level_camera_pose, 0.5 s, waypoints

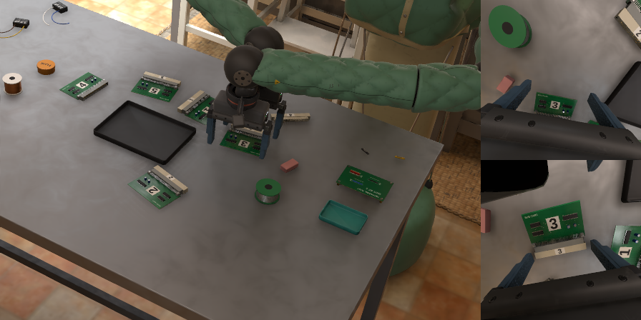R 138 1136 1462, -2 100 -7, -95 0 31, 110. L 102 1109 1355, 1 100 2, -95 0 32, 110. Camera 1153, 6 65 76, 100 -10 0
R534784615498600493405500531110 L525777589501600502405500532110

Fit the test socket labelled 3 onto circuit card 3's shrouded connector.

R534785615497599490405500531080 L525776588501600502405500532110
